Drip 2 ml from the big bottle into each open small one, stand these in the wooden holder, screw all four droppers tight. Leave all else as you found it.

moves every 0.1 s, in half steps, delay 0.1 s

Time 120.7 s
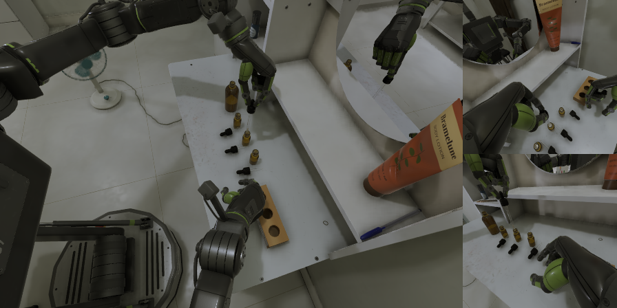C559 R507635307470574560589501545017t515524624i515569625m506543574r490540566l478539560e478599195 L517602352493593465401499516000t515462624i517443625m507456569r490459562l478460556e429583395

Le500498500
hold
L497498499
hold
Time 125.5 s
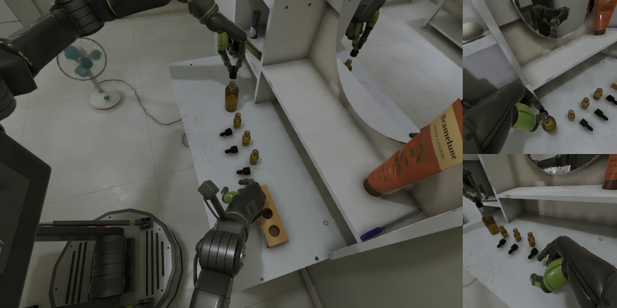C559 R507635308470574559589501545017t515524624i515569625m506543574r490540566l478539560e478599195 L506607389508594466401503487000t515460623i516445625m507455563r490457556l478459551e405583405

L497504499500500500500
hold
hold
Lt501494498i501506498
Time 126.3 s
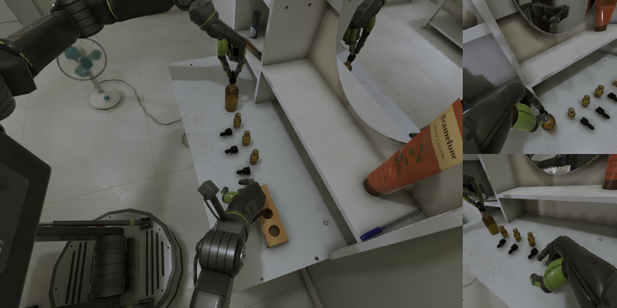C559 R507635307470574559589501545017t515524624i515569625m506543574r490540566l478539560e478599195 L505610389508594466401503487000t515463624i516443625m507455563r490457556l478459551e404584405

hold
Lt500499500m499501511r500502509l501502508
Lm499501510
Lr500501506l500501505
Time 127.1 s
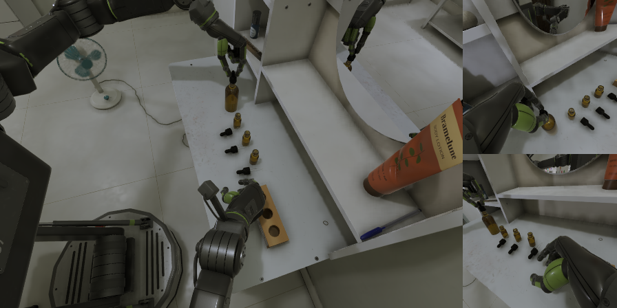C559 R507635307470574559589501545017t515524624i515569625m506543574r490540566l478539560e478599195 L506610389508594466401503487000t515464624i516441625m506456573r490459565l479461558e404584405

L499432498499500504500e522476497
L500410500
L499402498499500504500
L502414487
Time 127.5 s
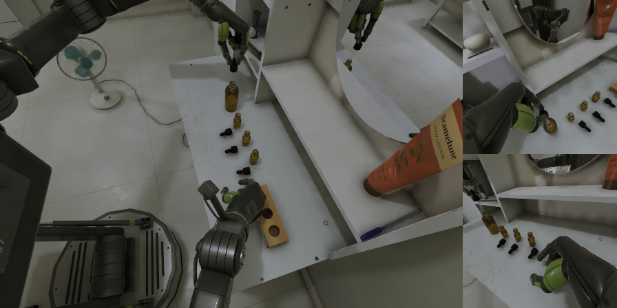C559 R507636307470574559589501545017t515524624i515569625m506543574r490540566l478539560e478599195 L506597389506594465401501487000t515464624i516441625m506456573r490459565l479461558e408580405

L509438465501500502500
L513474445501504502500
L512514430501514502500
L511546433500520500500
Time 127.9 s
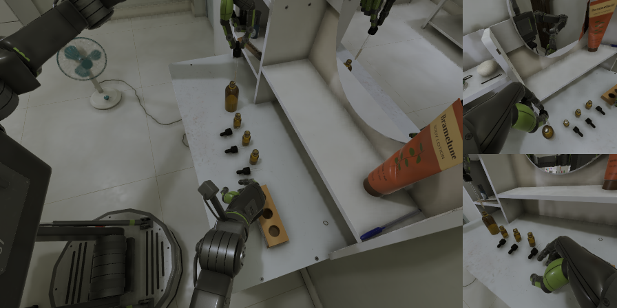C559 R507635307470574560589500545017t515524624i515569625m506543574r490540566l478539560e478599195 L508585380503594465401499490000t515464624i516441625m506456573r490459565l479461558e417576402

L507560441499524498500
L502556455500520500500
L501542472500510500500i500501500
L499524485e496504501
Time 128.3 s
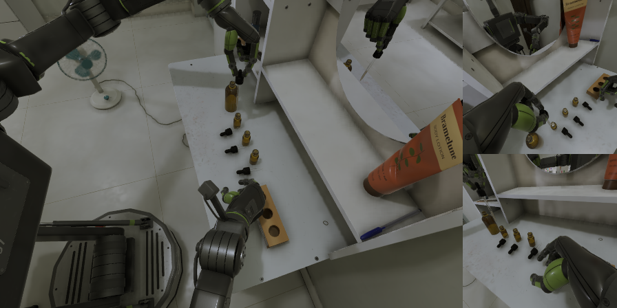C559 R507635308470574559589501545017t515524624i515569625m506543574r490540566l478539560e478599195 L509596370497594465400499504000t515464624i516441625m506456573r490459565l479461558e418581401

hold
hold
L499498498
hold
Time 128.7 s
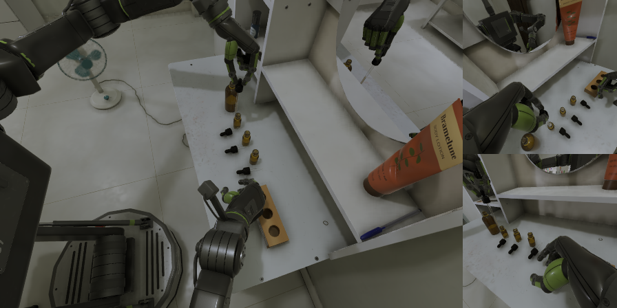C559 R507635307470574559589500545017t515524624i515569625m506543574r490540566l478539560e478599195 L509600368497594465400499505000t515464624i516441626m506456573r490459565l479461558e417581401

hold
L501500497499500498500
L504502499499500496500
L502508499499500496500
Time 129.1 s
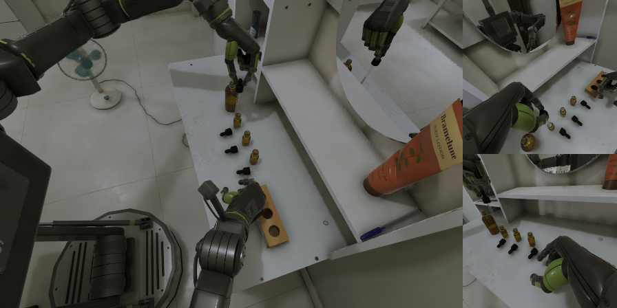C559 R507635307470574560589501545017t515524624i515569625m506543574r490540566l478539560e478599195 L510600368498593465400500505000t515464624i516441626m506456573r490459565l479461558e417582401

L499514498501500496500
L499514498
L497508499500500500500
L497504499
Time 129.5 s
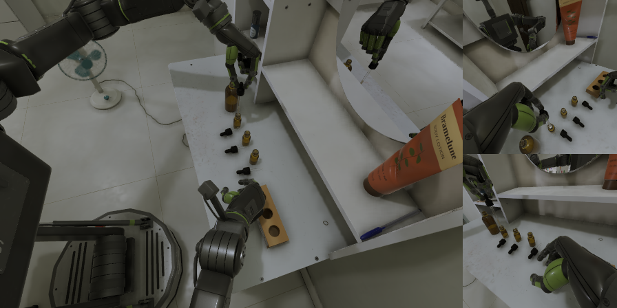C559 R507635308470574559589501545017t515524624i515569625m506543574r490540566l478539560e478599195 L510603368500594465400502505000t515464624i516441626m506456573r490459565l479461558e416583402

hold
L499498498
hold
Lt501497499i500503499
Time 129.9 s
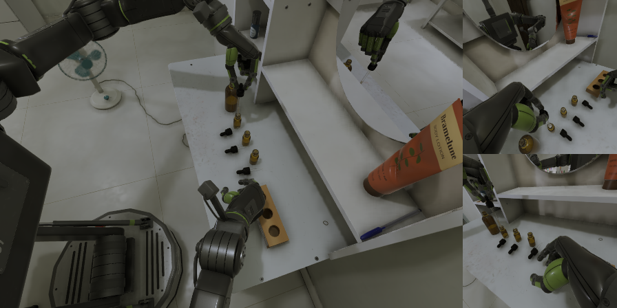C559 R507635307470574560589501545017t515524624i515569625m506543574r490540566l478539560e478599195 L510604369500593464400502505000t515464624i516441626m506456573r490459565l479461558e416583402

Lt501493498i501508498m500500499r500500499l500500499
Lt502488496i502512496m500500497r500500497l501500497
L497498499501500497500t501487495i502512495
Lt501488496i502511496m500500497r500500497l501499498
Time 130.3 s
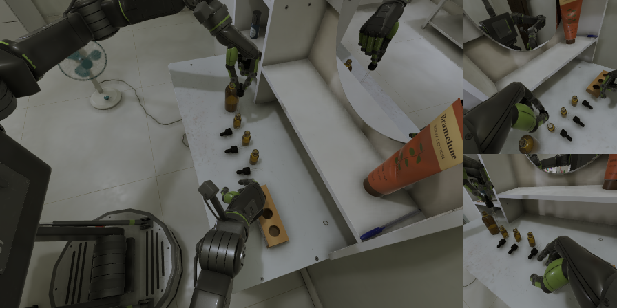C559 R507635307470574560589501545017t515524624i515569625m506543574r490540566l478539560e478599195 L510604369500593464400502505000t515461623i516445625m506456571r490459563l479461557e416583402

Lm500500497r500500497l500499498
L499494496l500500498
L499482496501502497500m501500497r500499497l500500498
L498466501
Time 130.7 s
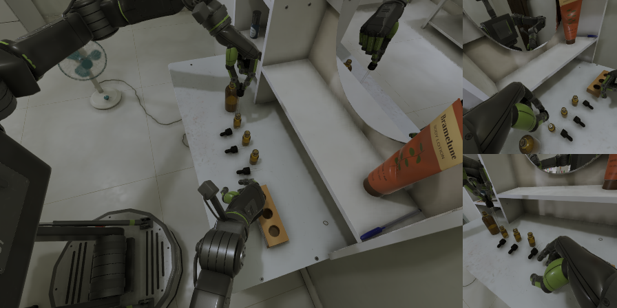C559 R507635307470574559589501545017t515524624i515569625m506543574r490540566l478539560e478599195 L510604369501594465400503505000t515460623i517445625m506456568r490459560l479460554e415583402

L493440511500500500500m500500497r500499498l500499498
L489420523500498500500
L485422537500494500500m500499498r500499498
L480438547500486500500
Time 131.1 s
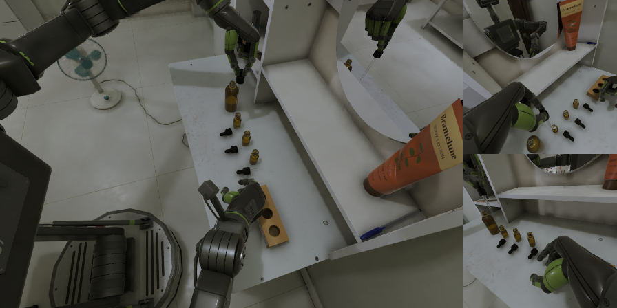C559 R507635307470574560589501545017t515524624i515569625m506543574r490540566l478539560e478599195 L509590373502594465400504505000t515460623i517445625m506456564r490458557l478459552e416578402

L477464556500478500500
L476488559500476500500
L482504546500484500500
L489510529500492500500
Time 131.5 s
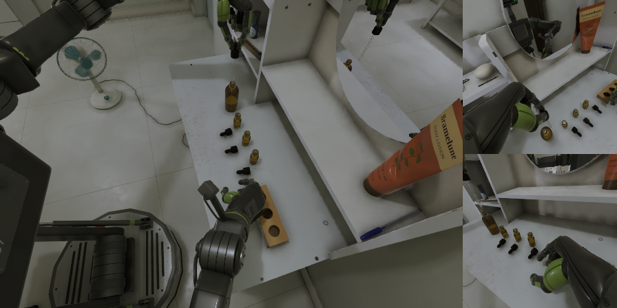C559 R507635308470574559589500545017t515524624i515569625m506543574r490540566l478539560e478599195 L504584385507593465401504489000t515460623i517445625m507455563r490458556l478459551e410577404

L494508513
hold
hold
hold
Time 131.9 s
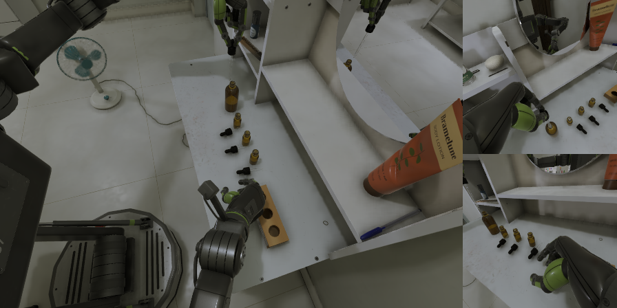C559 R507635308470574559589501545017t515524624i515569625m506543574r490540566l478539560e478599195 L504586388508593465401503487000t515460623i517445625m507455563r490458556l478459551e409578404

L502500499502500499500
L507504502
L507510502501500497500
L504514501
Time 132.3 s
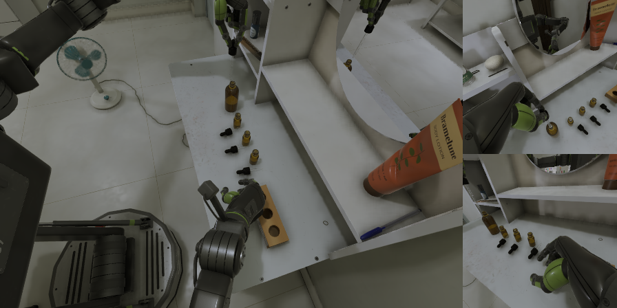C559 R507635307470574560589501545017t515524624i515569625m506543574r490540566l478539560e478599195 L505587389508594466401504487000t515460623i517445625m507455563r490458556l478459551e409578404

L502516499
L499516498
L497514499
L497510499
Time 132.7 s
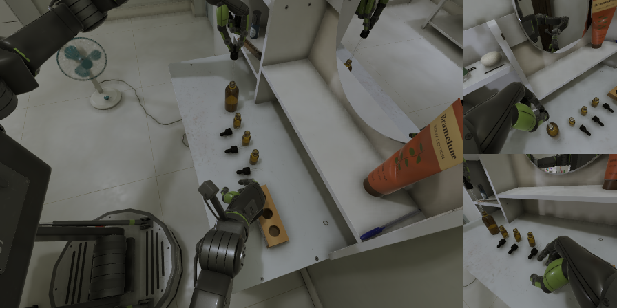C559 R507635307470574559589501545017t515524624i515569625m506543574r490540566l478539560e478599195 L505591389509594466401505487000t515460623i517445625m507455563r490458556l478459551e408579404

Le496498501
L499498496
hold
hold
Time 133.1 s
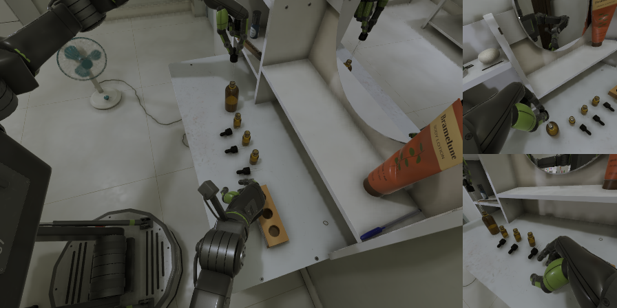C559 R507635308470574559589501545017t515524624i515569625m506543574r490540566l478539560e478599195 L505592389509594466401505487000t515460623i517445625m507455563r490458556l478459551e408579405

L499516498
L499536498
L497556499
L497568497
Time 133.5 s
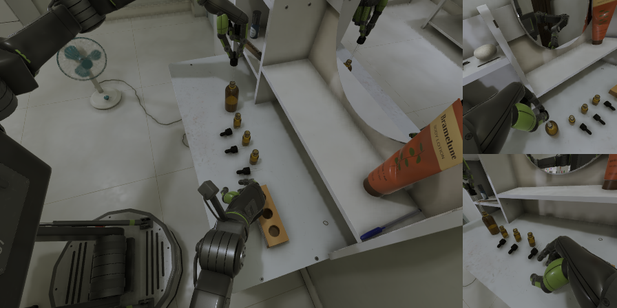C559 R507635307470574560589501545017t515524624i515569625m506543574r490540566l478539560e478599195 L505596389509594466401505487000t515460623i517445625m507455563r490458556l478459551e407580405

L499560496
L499542498
L499520498
L497504497
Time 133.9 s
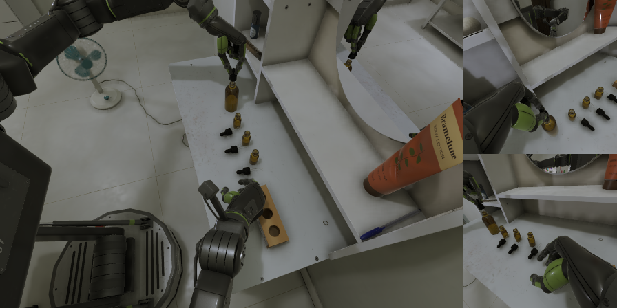C559 R507635308470574559589501545017t515524624i515569625m506543574r490540566l478539560e478599195 L506610389509594466401505487000t515460623i517445625m507455563r490458556l478459551e404584405

Lt502489496i501511495m500500499r499499500l500499499
hold
Lt502492498i501508497
Lt501497499i501503499r501500500l500501500
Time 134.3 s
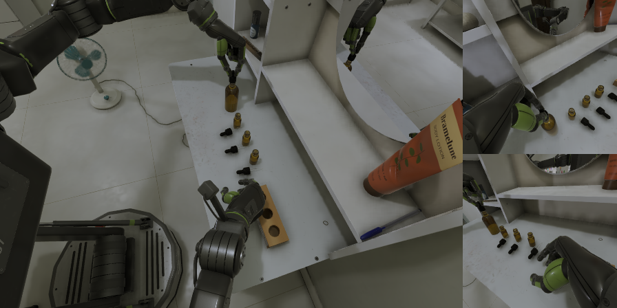C559 R507635307470574560589501545017t515524624i515569625m506543574r490540566l478539560e478599195 L505610389509594466401505487000t515460623i516445624m507455563r490457556l478458551e403584405

Lt500502501i500498501m499502511r501503510l501503509
Lr500503509l501502508
Lm500500507
L499496498
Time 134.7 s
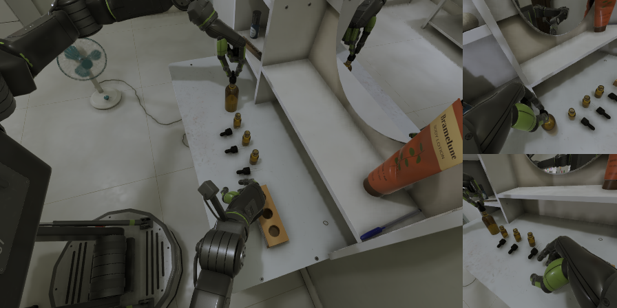C559 R507635307470574560589501545017t515524624i515569625m506543574r490540566l478539560e478599195 L505610389509594466401505487000t515463625i516442626m506457571r490460564l479461557e403584405

L499494498t500498499
L499488498r500500499
L499476498l500500499
L497448499
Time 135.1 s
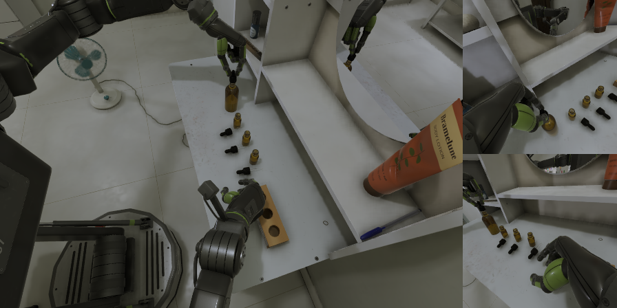C559 R507635308470574559589501545017t515524624i515569625m506543574r490540566l478539560e478599195 L506609389509594466401505487000t515463624i516441626m506456572r490460565l479460559e404584405

L497420499499500503500e522474497
L499404498e530470494
L500404494499500503500e535470492
L504426475e537476490
